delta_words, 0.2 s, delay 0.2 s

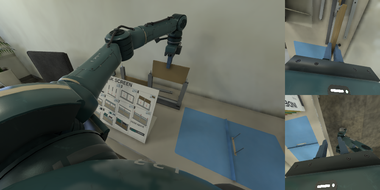R 442 280 -140, 0 100 0, -42 0 -91, 34. L 154 276 563, -2 100 2, 44 0 90, 9. Base. Head 41 42. Camera 570, 0 67 74, 100 0 0

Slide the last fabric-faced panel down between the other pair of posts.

R right 0 L left 3 down 54 away 1 tipnear 1 tipright 1 close 9 B500500500
